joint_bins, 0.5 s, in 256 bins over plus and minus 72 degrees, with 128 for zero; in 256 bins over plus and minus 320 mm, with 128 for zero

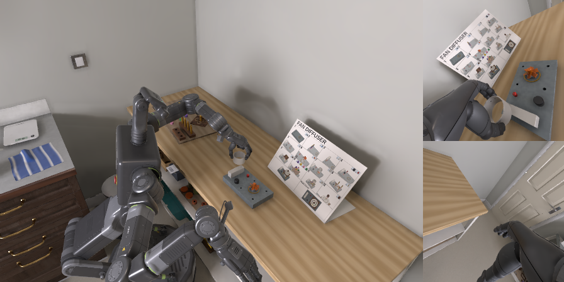R joints 119 111 -72 114 -109 97 -141, 300 -604 182, 0 0 -100, 70 -72 0, 96, tips 15 -12 123, 21 106 124, 4 106 125, -13 107 122, -28 104 102. L joints 106 25 -81 107 63 -80 62, 528 -8 120, 4 -1 -100, -93 36 -5, 53, tips 15 -11 124, 24 -79 125, 6 -79 125, -10 -42 56, -22 -42 51. Torso joints 164. Base. Camera 90 -1040 1033, 22 78 -59, 96 -28 -1

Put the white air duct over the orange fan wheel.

128 128 128 128 128 128 128 255 128 128 128 128 128 128 128 128 128 128 128 128 128 128 128 129 93 126 90 133 142 106 103 128 128 128 128 128 128 128 128 128 128 128 128 128 128 128 128 128 128 128
